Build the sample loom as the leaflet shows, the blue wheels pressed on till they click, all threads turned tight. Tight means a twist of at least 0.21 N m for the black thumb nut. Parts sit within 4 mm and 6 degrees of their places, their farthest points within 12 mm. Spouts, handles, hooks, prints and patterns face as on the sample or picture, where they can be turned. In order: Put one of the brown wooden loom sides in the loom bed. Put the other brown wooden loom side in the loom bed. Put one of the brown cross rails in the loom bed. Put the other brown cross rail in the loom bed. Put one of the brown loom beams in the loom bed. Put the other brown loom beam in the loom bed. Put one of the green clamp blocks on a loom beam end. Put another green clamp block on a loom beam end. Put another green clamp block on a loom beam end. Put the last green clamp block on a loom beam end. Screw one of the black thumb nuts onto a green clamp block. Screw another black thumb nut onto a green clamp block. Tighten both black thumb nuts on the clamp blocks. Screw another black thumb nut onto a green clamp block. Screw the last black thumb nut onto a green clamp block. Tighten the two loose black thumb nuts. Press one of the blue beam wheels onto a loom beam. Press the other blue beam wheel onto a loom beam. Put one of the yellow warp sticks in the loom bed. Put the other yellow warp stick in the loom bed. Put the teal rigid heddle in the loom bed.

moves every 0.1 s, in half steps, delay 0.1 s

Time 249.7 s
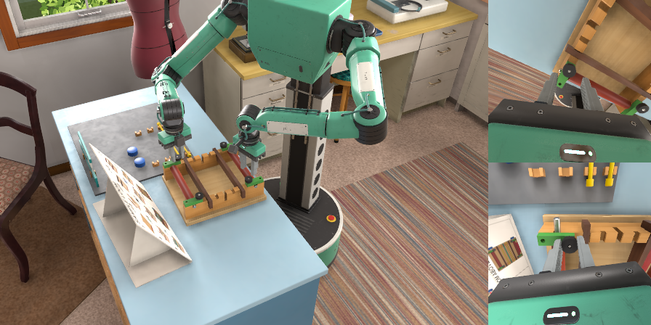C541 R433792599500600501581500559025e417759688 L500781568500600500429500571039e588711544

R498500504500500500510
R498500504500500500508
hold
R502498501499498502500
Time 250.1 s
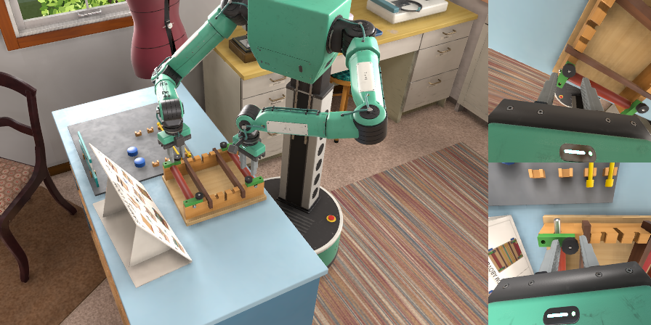C541 R432793599500600501581500559033e417759688 L500781568500600500429500571039e588711544

R504498502499474502500 L502498501500480500500
R502496501500430500500 L502498501500444500500
R500496500500400500500 L502500501500418500500
R500498500500390500500e471462496 L499498502500410500500e499512502
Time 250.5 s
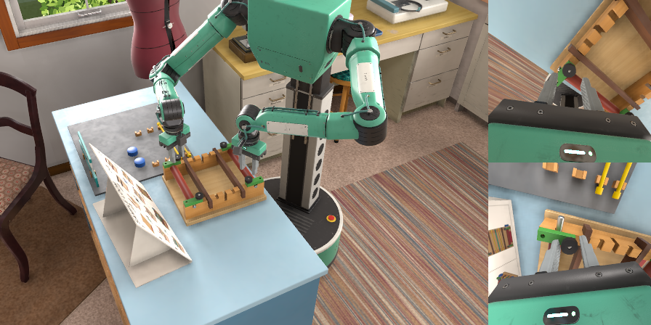C541 R432792599499600501557500582033e415757688 L500781568500600500413501549039e588712545

R501498503500388500500 L501500503500428500494
R501498503498388499500 L502500501500458500500
R502498501498390499500 L502502501500478500500
R502496501500390500500 L502502501499484502500
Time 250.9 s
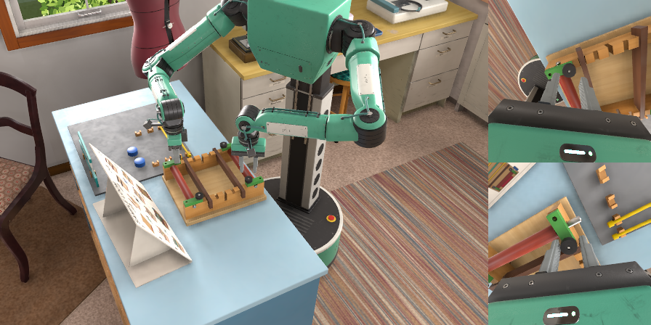C541 R432792599499600500477500597033e409749688 L500781568501600500400501507033e588714545

R502498501500390500500e482466490 L502504501499484502500
R502498501500388500500 L502504501500482500500
R502496501500388500500 L501504503500482500500
R502498501500390500500 L501504503500482500500
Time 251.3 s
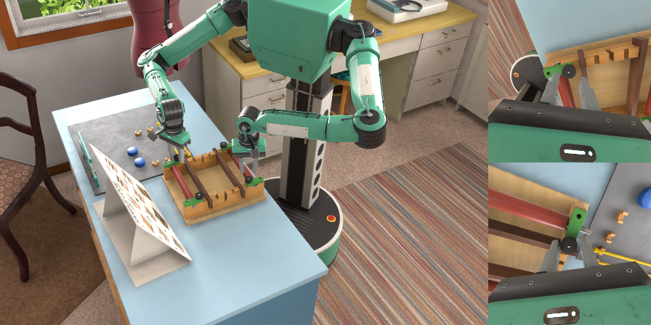C541 R432792599499600500413499549033e405742688 L500782568500600500400500494033e589716545

R502498501500390500500 L502502501500482500500
R502496501500388500500 L502502501500482500500
R502498501500388500500e489472491 L502504501500482500500
R502498501500390500500 L502504501500482500500
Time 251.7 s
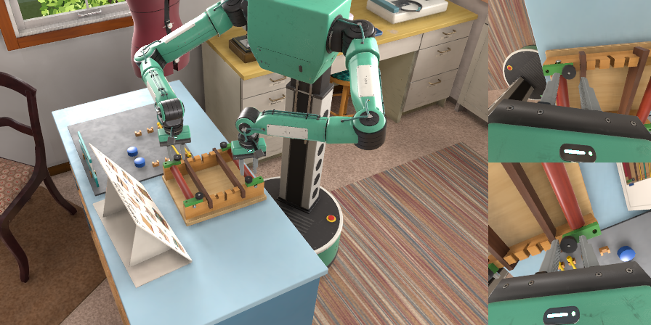C541 R432792599499600501405500469033e403737687 L500783568501600500402501480033e589717546

R501498503500390500500 L501502503500482500500e496500500
R503498503500388500500 L501502503500482500500
R504496502500388500500 L501502503500480500500
R502496501498390499500 L502504501500480500500
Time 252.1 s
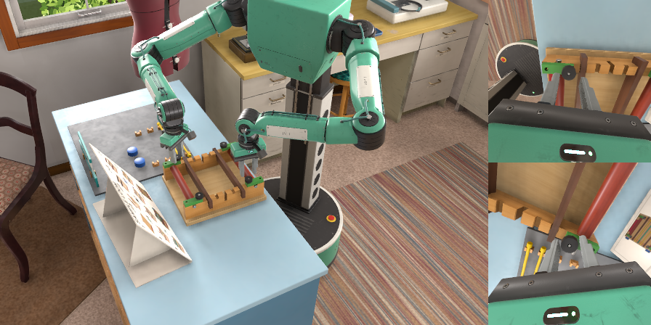C541 R432792599499600501459501409033e401732686 L500784568501600500406501467033e588718546

R502498501498390499500 L502504501500482500500
R503498503500388500500e493476491 L502504501500482500500
R504498502500388500500 L501504503499482502500
R501498503500390500500 L502504501499482502500
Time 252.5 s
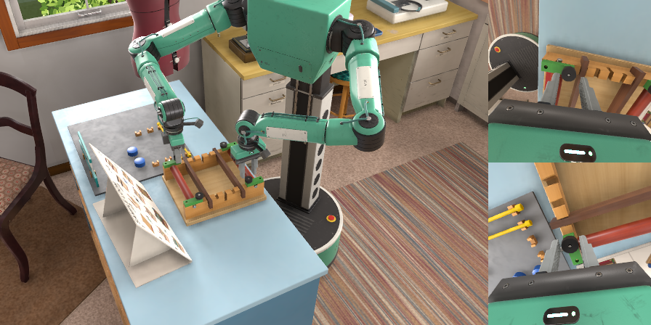C541 R432792599499600501540501408033e399728685 L500785568501600500411501454033e588719546

R501498503500390500500 L502508501500484500500
R502496501498388499500 L502520501500490500500
R502498501498412499500 L501528503500496500500
R502498501500458500500 L501526503500498500500
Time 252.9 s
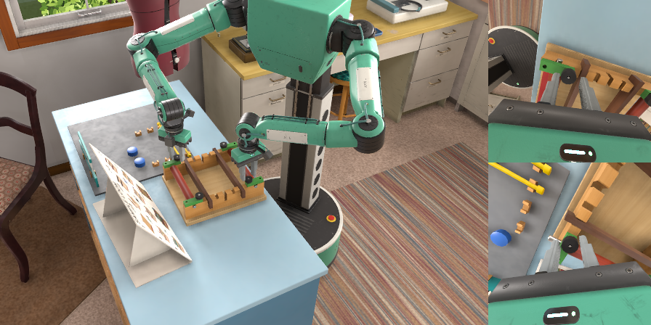C541 R432792599499600501594501465033e398724684 L500789568500600500416500445033e589721547

L502516501
hold
L504500502
R501498503500500500492 L503500503500500500492
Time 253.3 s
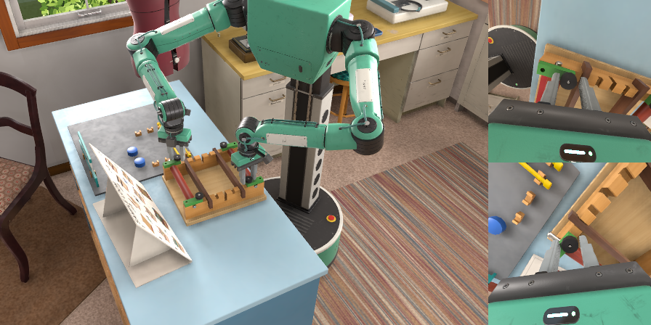C541 R432792599499600501597501475033e398723684 L500792568501600500417501445033e589723547

L501500503
R501498503500500500492 L500498500499500502492
hold
R501498503500508500492 L500498500500508500492
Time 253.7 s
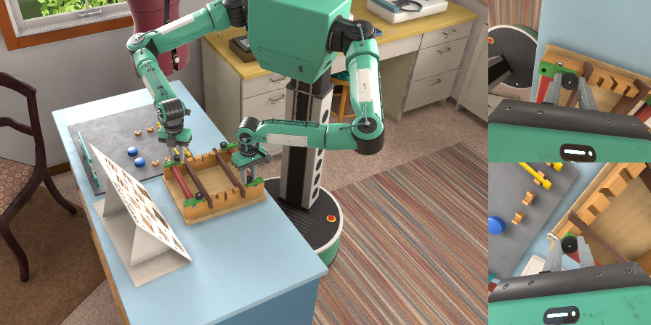C541 R432792599499600501597501475025e398723684 L500792568501600500417501445027e589724547

R501498503499546502500 L500498500500546500500e491484496
R501498503499586502500 L500498500499586502500
R502498501500606500500e505512498 L500498500499606502500
R502498501500610500500 L500498500500610500500
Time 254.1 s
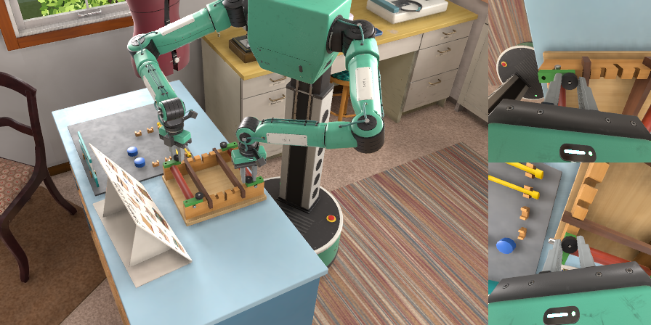C541 R433792599499600500578501437025e398725684 L500792568501600500401501484027e588721547

R499498502500610500500 L500498500499612502500e489478495
R499498502500610500500 L500498500499612502500
R499498502502610501500 L500498500500610500500
R499498502502610501500 L500498500499610502500e493480497
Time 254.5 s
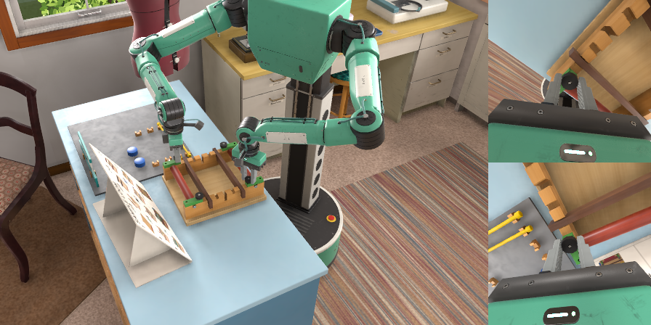C541 R433792599499600500507500400025e399729685 L501792568501600500421501561027e587717546

R499498502500610500500 L499498502499612502500
R499498502500610500500 L499498502500612500500
R499498502501610498500e507516499 L499498502500610500500e490482498
R498498504501610498500 L499498502502610501500
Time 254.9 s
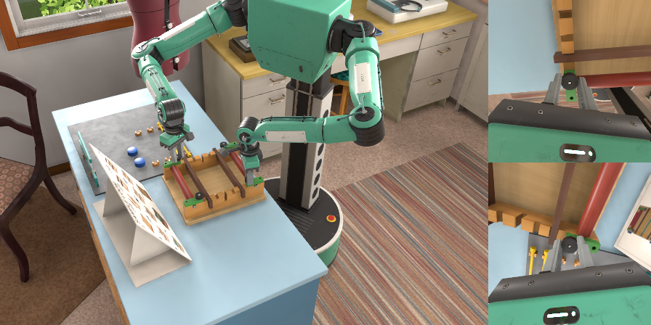C541 R433792599499600500432500427025e401733686 L501792568501600500491500600027e586713545

R498498504501608498500 L499498502502610501500
R498498504501608498500 L499498502500610500500e490480498
R498498504501610498500 L499498502500610500500
R498498504501610498500 L499498502502610501500
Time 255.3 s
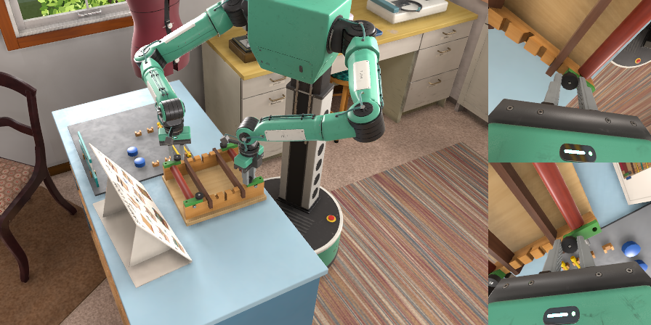C541 R432792599499600500400499499025e403737687 L501792568501600500567500575027e585709544

R500498504501610498500 L499498502502610501500
R500498504500610500500 L499498502500610500500e489486500
R500498504500610500500 L499498502500610500500
R500498504500610500500e516524498 L499500502500610500500e489486500
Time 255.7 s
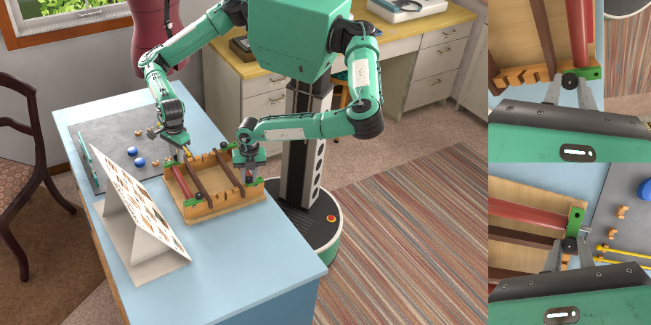C541 R432792599499600500431499573025e406743688 L500792568501600500600499502027e584706544

R500498504500610500500 L499498502500610500500
R500498504500610500500 L499498502500610500500
R500498504500610500500 L499498502500608500500e494488499
R501498503500610500500 L499500502500608500500
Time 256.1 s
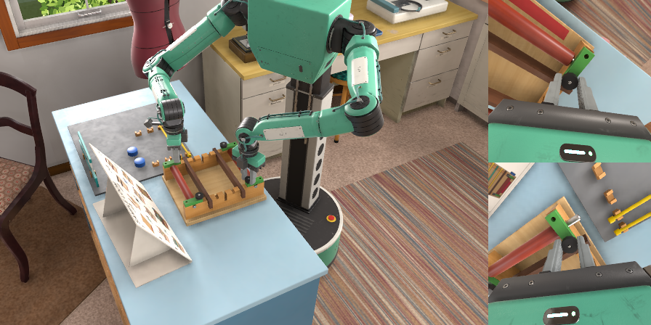C541 R432792599499600500507500600025e410749688 L500792568501600500570500428027e582703544

R501498503500610500500e524532495 L499500502500610500500
R501498503500602500500 L499500502502602501500e491490501
R501498503500564500500 L499500502502564501500
L499498502500524500500
